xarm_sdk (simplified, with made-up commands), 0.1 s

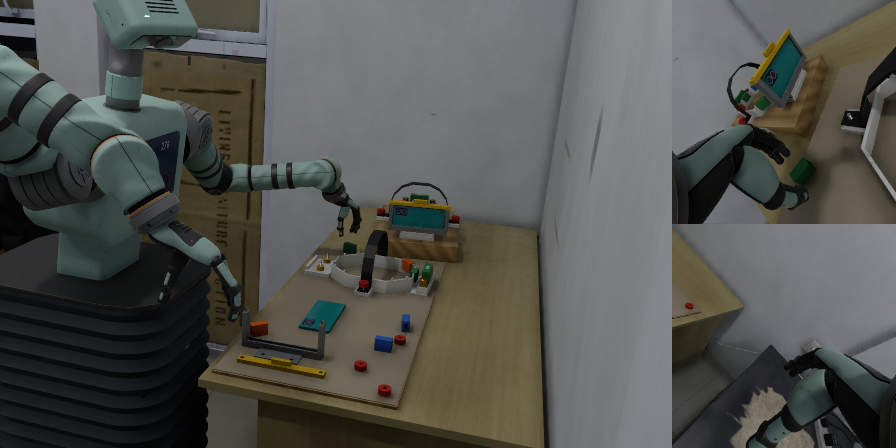R 392 -400 306, 0 0 -100, 100 0 0, 81, tips 13 -10 103, 18 89 104, 3 90 105. L 343 644 81, 2 -2 -100, -45 -89 1, 41, tips 13 -13 105, 18 -67 105, 4 -66 105. Base. Camera 752 -1147 685, -23 92 -30, 96 26 6
right.set_servo_cartesian([391.5, -400.0, 305.8, -179.9, 0.0, 90.1])
right.set_gripper_position(850)
right.move_thumb(12.6, -10.3, 103.3)
right.move_index(17.8, 89.0, 104.3)
right.move_middle(3.4, 89.6, 105.3)
left.set_servo_cartesian([342.7, 644.1, 81.0, 179.3, -1.4, -26.7])
left.set_gripper_position(432)
left.move_thumb(13.0, -12.7, 104.5)
left.move_index(17.9, -66.5, 105.2)
left.move_middle(3.7, -66.1, 105.3)
base.move(0.0, 0.0, 0.0)

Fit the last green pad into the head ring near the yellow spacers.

right.set_servo_cartesian([391.3, -400.3, 305.8, -179.9, 0.0, 90.1])
left.set_servo_cartesian([348.4, 663.4, 72.3, 179.6, 0.0, -20.7])
left.set_gripper_position(435)
left.move_thumb(13.1, -12.8, 104.5)
left.move_index(17.9, -66.6, 105.2)
left.move_middle(3.8, -66.2, 105.4)
base.move(0.0, -0.1, 0.0)
